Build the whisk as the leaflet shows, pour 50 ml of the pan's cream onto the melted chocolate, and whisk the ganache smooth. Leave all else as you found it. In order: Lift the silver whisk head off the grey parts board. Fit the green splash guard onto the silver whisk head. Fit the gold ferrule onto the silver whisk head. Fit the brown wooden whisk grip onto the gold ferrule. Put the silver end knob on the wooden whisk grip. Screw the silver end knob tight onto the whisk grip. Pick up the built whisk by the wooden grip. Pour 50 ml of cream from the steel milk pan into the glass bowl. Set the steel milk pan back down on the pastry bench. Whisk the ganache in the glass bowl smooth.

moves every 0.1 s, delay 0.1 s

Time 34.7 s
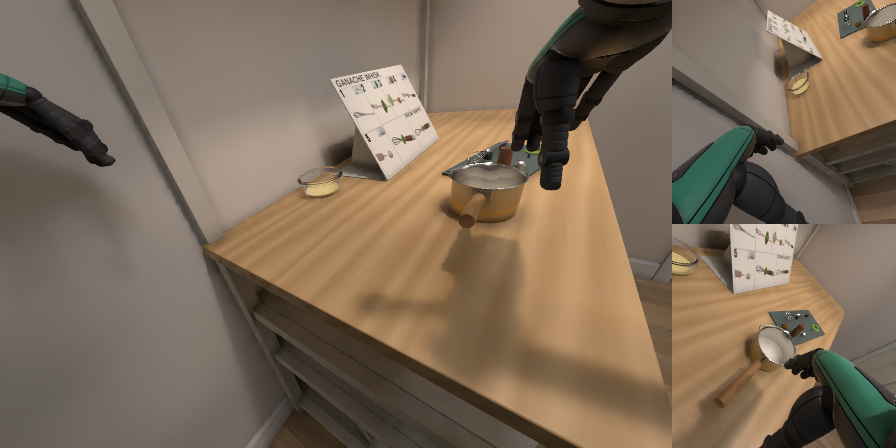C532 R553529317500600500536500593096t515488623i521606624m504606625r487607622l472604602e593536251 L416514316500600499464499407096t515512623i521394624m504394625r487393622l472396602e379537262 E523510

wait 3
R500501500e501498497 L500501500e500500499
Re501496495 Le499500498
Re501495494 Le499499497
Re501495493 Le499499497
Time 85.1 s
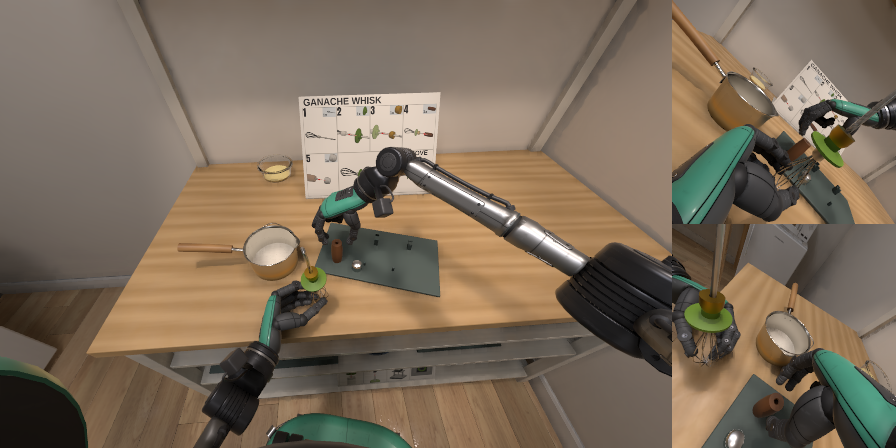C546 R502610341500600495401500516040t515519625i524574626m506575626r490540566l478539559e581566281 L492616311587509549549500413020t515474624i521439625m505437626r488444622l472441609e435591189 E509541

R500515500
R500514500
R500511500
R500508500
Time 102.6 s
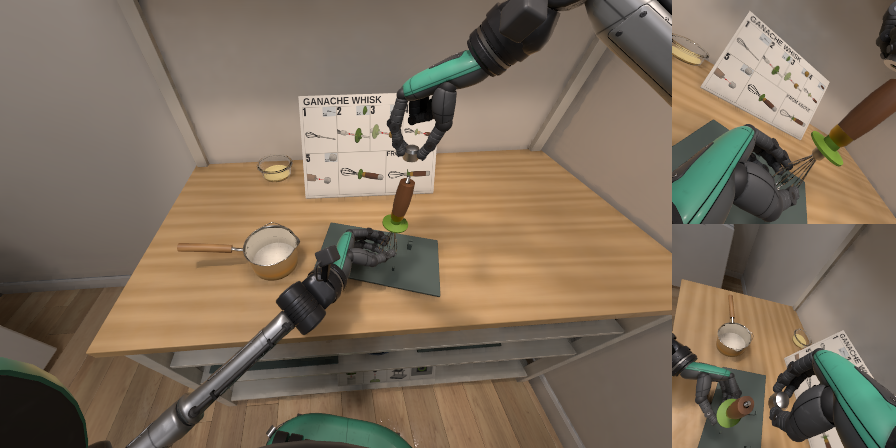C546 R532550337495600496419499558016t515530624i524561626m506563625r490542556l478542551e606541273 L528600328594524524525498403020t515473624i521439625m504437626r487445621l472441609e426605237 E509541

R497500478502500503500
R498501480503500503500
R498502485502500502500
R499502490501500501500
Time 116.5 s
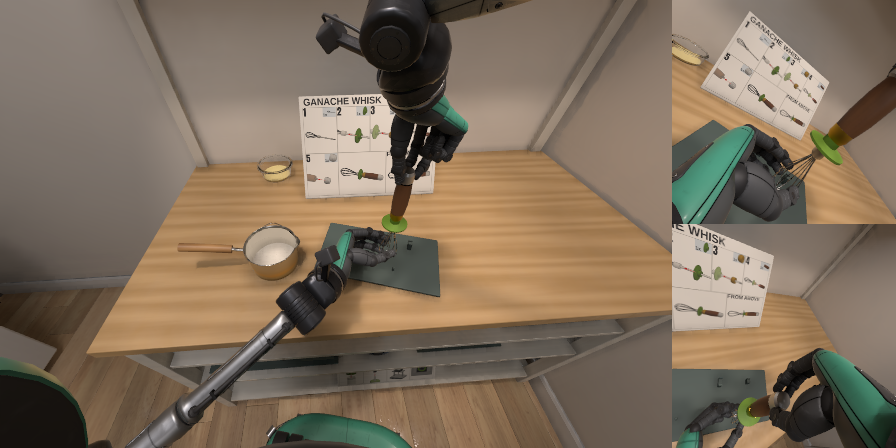C546 R529556331496600498586505551016t515530624i524560625m506562625r490542556l478542551e577487272 L528600329594524524525499403021t515473624i522439625m503436626r487444622l472441609e426605238 E509541

R500500499498554498500
R499499500498553498500e462509515
R499499500498553498500
R499499500498549498500e477516513
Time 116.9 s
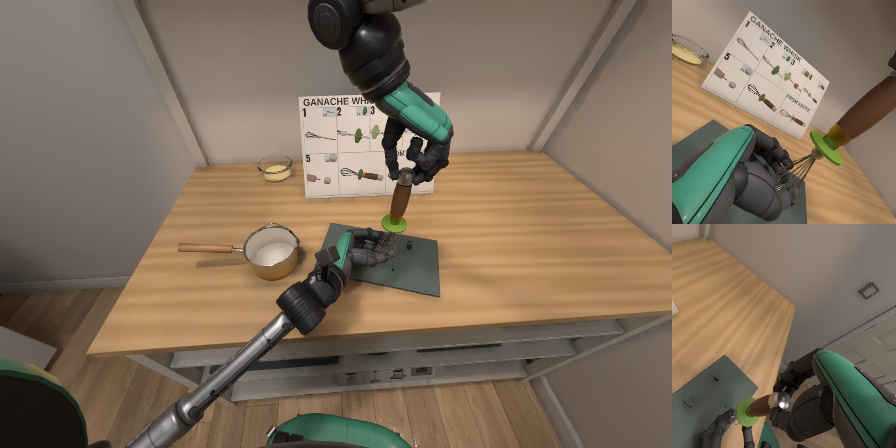C546 R529556331496600498596503474016t515530624i524560625m506562626r490542556l478542551e562491278 L528600328594524524525498403021t515473624i522438625m503436626r488444622l472441609e426605238 E509541

R500499500498542499500
R501499499499529499500
R501499499
R500499499500502500500
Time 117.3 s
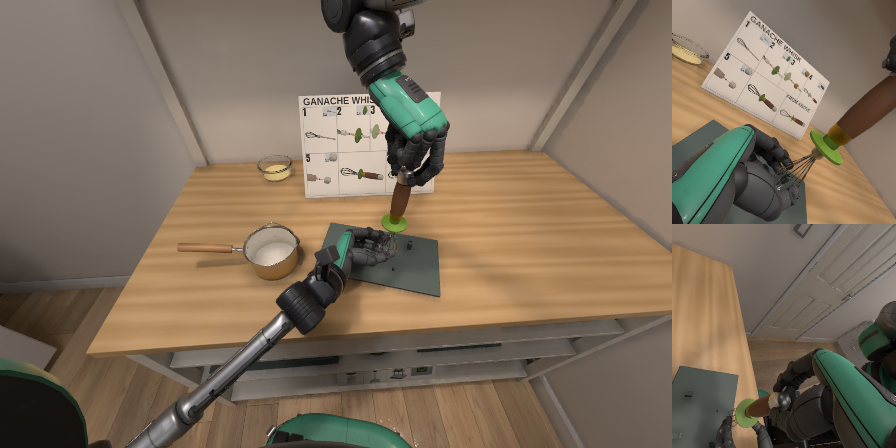C546 R529556330497600498576501435016t515530624i524560625m506562626r490542556l478542551e558496281 L528600328594524524525498403021t515473624i522438625m503436626r488444622l472441609e426605237 E509541

hold
Rt503520494r500501500
R500499500500499501500t501510498i499495499m500495498
R500500500500497501500t500499500i500501500m500500501r500499500
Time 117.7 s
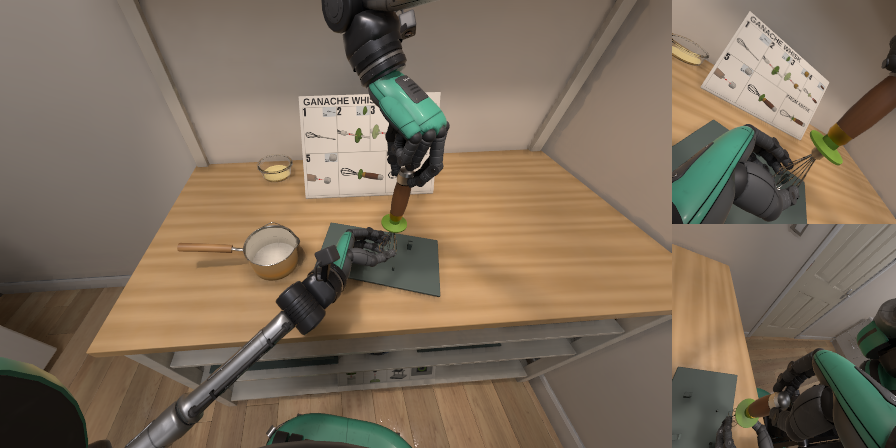C546 R529556330496600498577501436016t515529624i524560625m506562626r490543556l478542551e558496281 L528600328594524524525498403021t515473624i522438625m503436626r488444622l472441609e426605238 E509541

R500500500500495500500m500501500r500499500
R500499500500494500500t500499500i500502500m500502500
R500499500501491500500t500499499i500502499m500502499
R500500500501487500500t500497500i500503500m500503500
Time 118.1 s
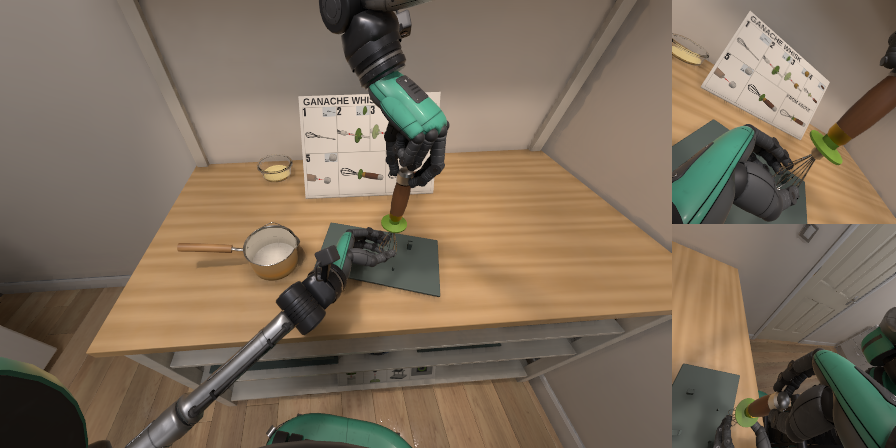C546 R529556330496600498583502444021t515527624i524563625m506564626r490542556l478542551e559495281 L528600328594524524525498403021t515473624i522439625m503436626r488444622l472441609e426605238 E509541

R500500500501479501500t500492500i500510500m500509500r500499502l501498502e504490493
R500500499501471501500t500493500r500499506l500498505
R501499499501462501500t500496500m500506499r500500505l500498505 Li499512496m501518490r500498501
R501499500501455501500r500500503l500499503e522485486
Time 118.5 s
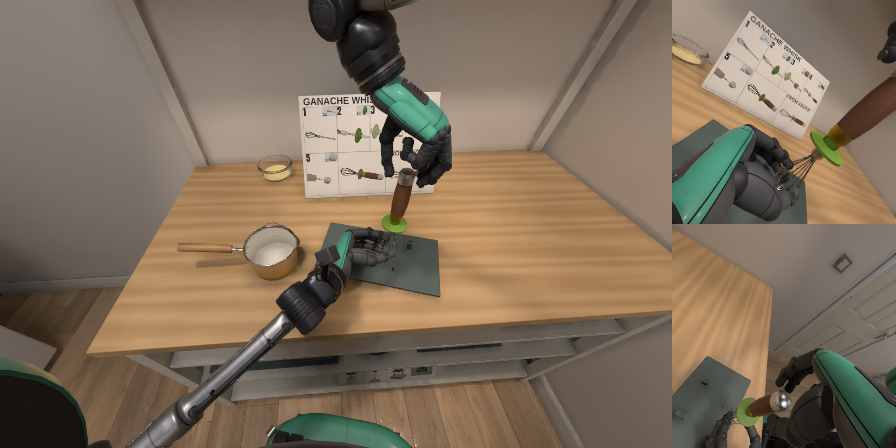C546 R529556330496600498598503483037t515520624i524572625m506573626r490541561l478539555e563490277 L528600328594524524525498403021t514473624i522439625m503436626r487444622l472441609e426605237 E509541

R500499500502451501500r500500502l501500502
R500499499502450502500r500500502e533488482
R500500499501449502500r500500502l500500502
R500500500501449501500r500500502l500500502
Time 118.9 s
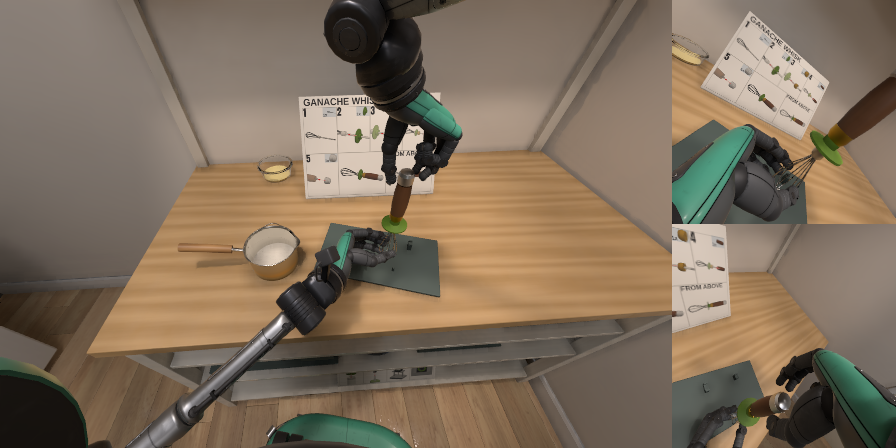C546 R529556331496600497583505555038t515520624i524573625m506574625r490541564l479539558e577486270 L528601329594524524525499403021t514473624i521439625m503436626r487444622l472441609e426605238 E509541

R500500500502450502500r500500502e545506481
R501500500502450502500l500500501
R501500499501450502500e547519482
R500500499501449502500
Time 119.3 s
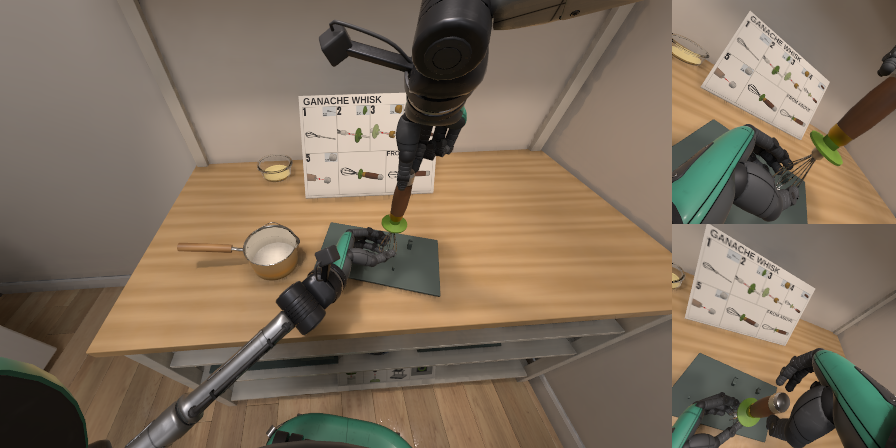C546 R529556330497600497521503598038t515520624i524573625m506574625r490541565l478539559e596491263 L528600328594524524525498403021t514473624i521439625m503436626r487444622l472441609e426605238 E509541

R500500500501450502500e539528487 Lt502475492
R501501500501451502500
R500500501501452503500
R500501501501452503500e519546507
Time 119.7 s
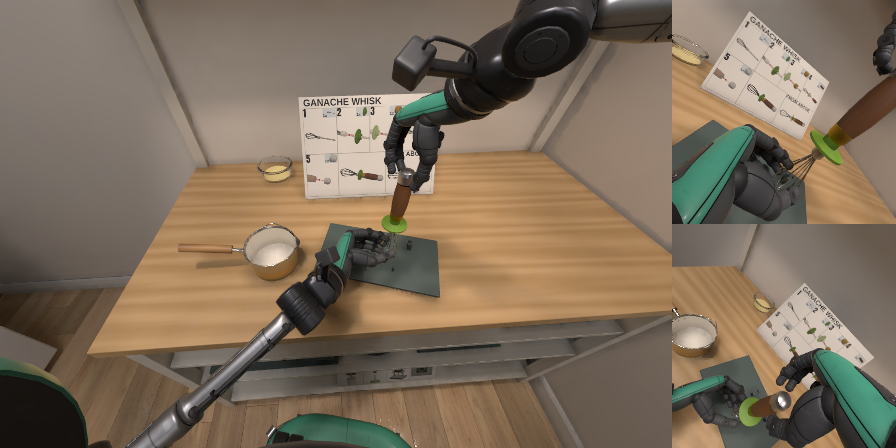C546 R528556330498600498449501586038t515520624i524573625m506574625r490541565l478539559e610504260 L528601329594524524525499403021t515473624i521439625m503436626r487445622l472441609e426605238 E509541

R501500501501451503500
R502501501500450502500
R500500500500449502500
R499500500500449503500
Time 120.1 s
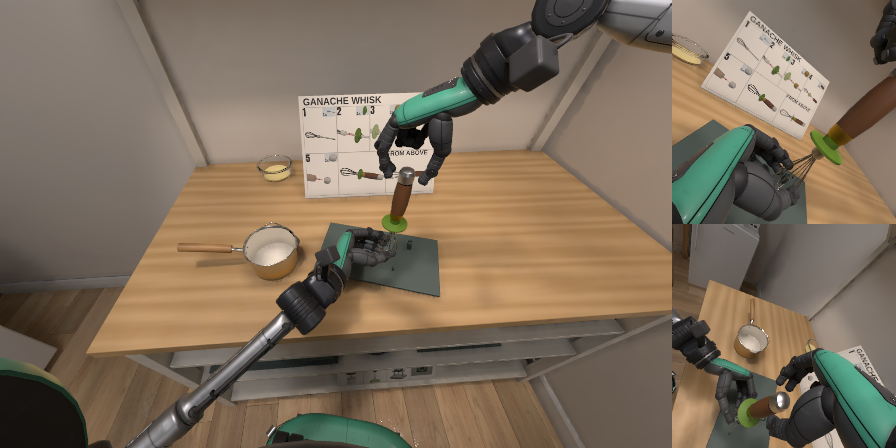C546 R529556330498600499404498529038t515520624i524573625m506574625r490541565l478539559e610519267 L528600328594524524525499403021t515473624i521439625m503436626r487445622l472441609e426605238 E509541

R499500500500449503500
R499500500500449502500e466510532
R499500500500448501500
R499500499500448501500e455498529
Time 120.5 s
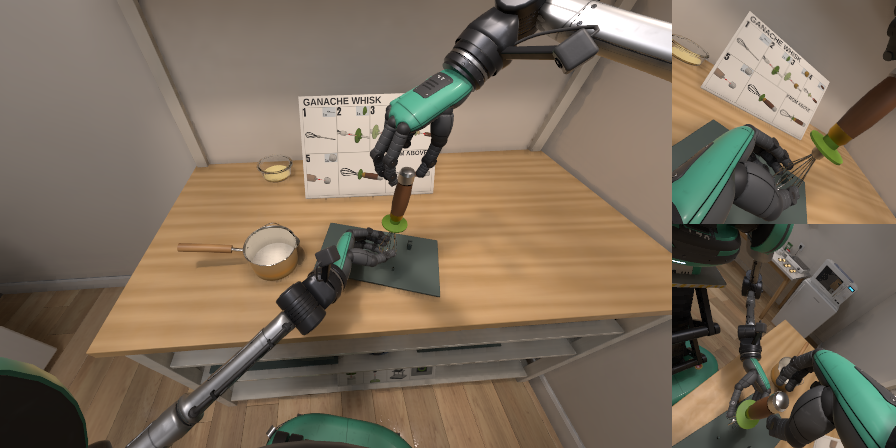C546 R529556331496600499411496454038t515520624i524573625m506574625r490541565l478539559e597524280 L528601329594524524525499403021t515473624i521439625m503436626r487445622l472441609e426605237 E509541

R499500499500452501500
R500500500500458500500e460497518
R500500499500469500500
R500499499500485500500
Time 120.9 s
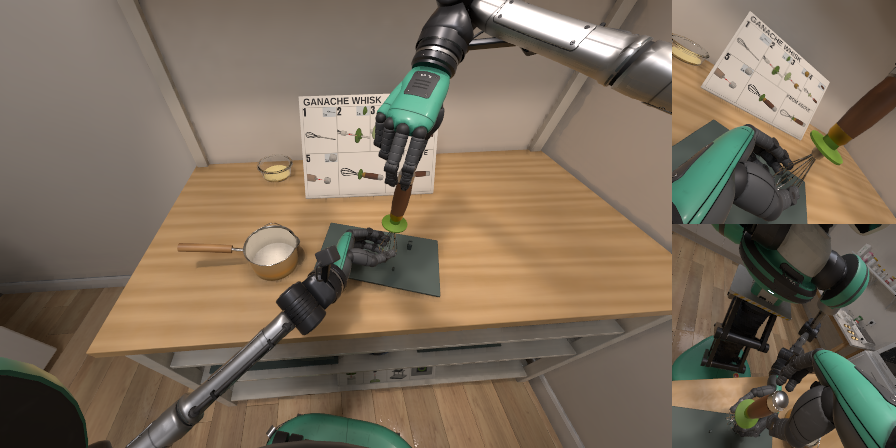C546 R529556331495600498454496411038t515520624i524573625m506574625r490541565l478539559e582523287 L528601328594524524525498403021t515473624i521439625m503436626r487445622l472441609e426605237 E509541

hold
hold
R500500499499500499500
hold
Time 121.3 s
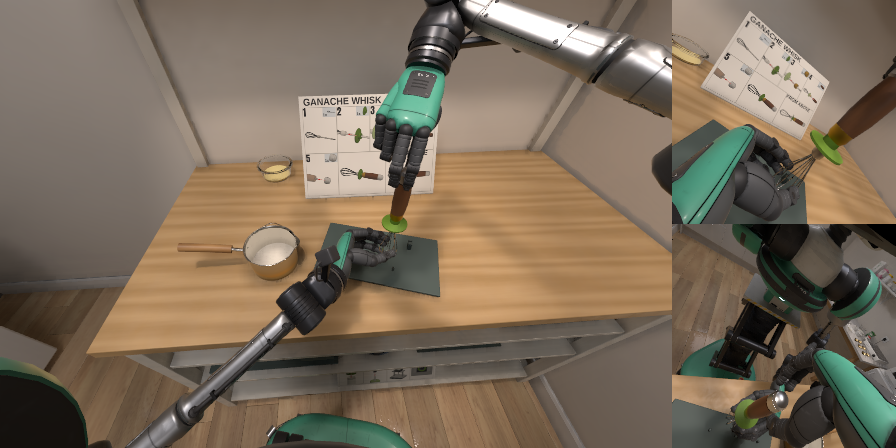C546 R529556330496600498457496410038t515520624i524573625m506574625r490541565l478539559e580523288 L528601329594524524525499403021t515473624i521439625m503436626r487445622l472441609e426605238 E509541

hold
Rt500505500i499495500m501496500
hold
Rt500505500i500495500m500495500
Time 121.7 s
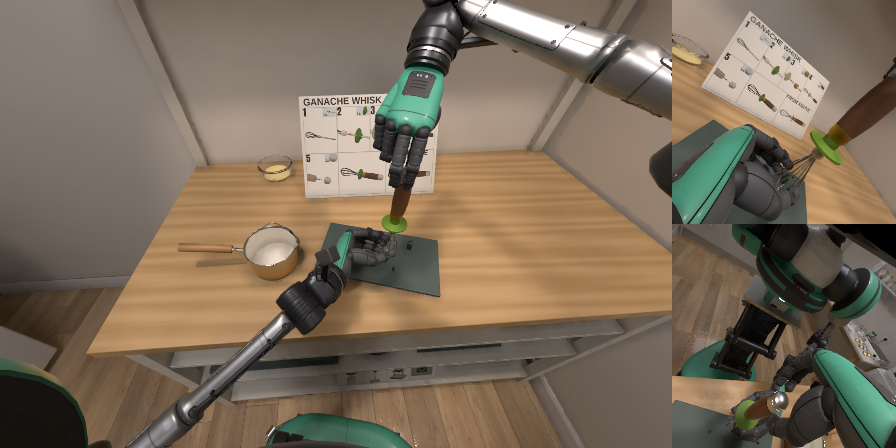C546 R529556330496600497457496410031t515524624i523569625m507571625r490541565l478539559e580523288 L528601329594524524525499403021t515473624i521439625m503436626r487445622l472441609e426605238 E509541

Rt500504500i500495500m500495500
Rt500504500i500495500m500495500
Rt500504500i500495500m500495500
Rt500505500i500495500m500495500
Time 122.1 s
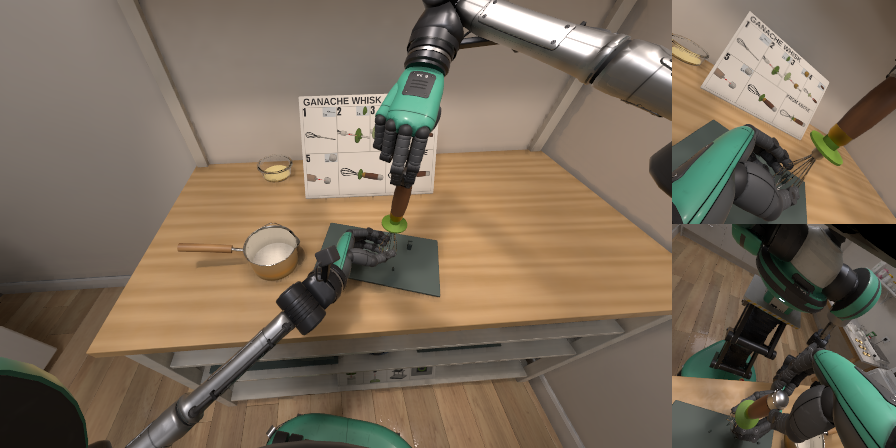C546 R529556330496600497457496410021t515528625i524564626m506565625r490541565l478539559e580523288 L528601328594524524525499403021t515473624i521439625m503436626r487444622l472441609e426605238 E509541

Rt500499500i500499500m500495500
Rm500495500
Rt500509498i499496499m500498499
Rt501518496i499492498m499497498r500500498l501501498 Lt500474491i499511497r500498501
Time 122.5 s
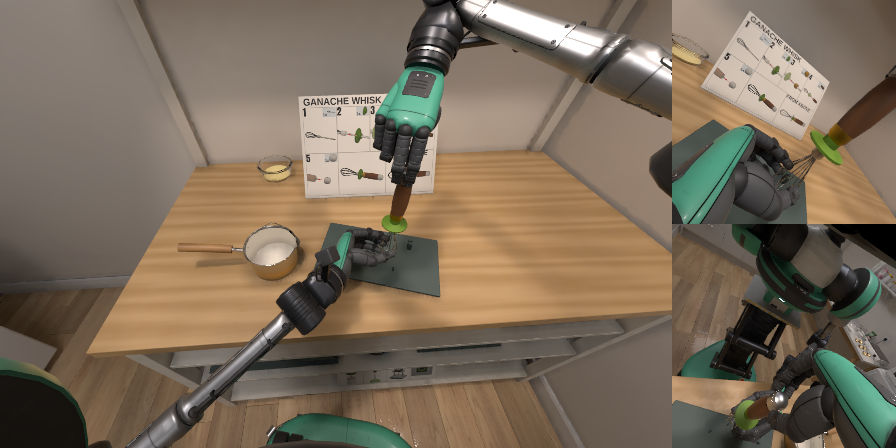C546 R529556330496600497457496410019t515527625i524562625m507561626r490541565l478539559e580523288 L528601328594524524525499403021t515473624i521439625m503436626r487445622l472441609e426605238 E509541

Rt501519495m499496498r500500497
Rt502516495i499491497m500494497l501501497
Rt502515496r500500497
Rm500493497r500500497l500500498
Rl500500498
